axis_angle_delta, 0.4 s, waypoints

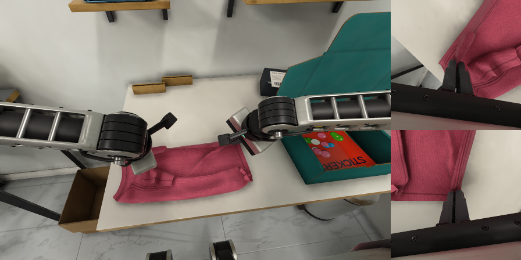R 402 -171 834, 41 10 -90, 78 48 41, 2. L 379 93 859, 44 9 -89, -84 -31 -44, 4. Base. Head -8 50. Camera 116 -11 1247, 64 -9 -77, -14 -99 0

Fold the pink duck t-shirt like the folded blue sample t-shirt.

right position: -0.6 -0.3 -0.5; rotation: -0.32 -0.39 0.86 8.8; gripper: 0.1
left position: -1.5 0.1 -1.4; rotation: -0.31 -0.55 0.78 6.3; gripper: 0.1
base: 0.0 0.0 0.0
head: 0.2 -0.1
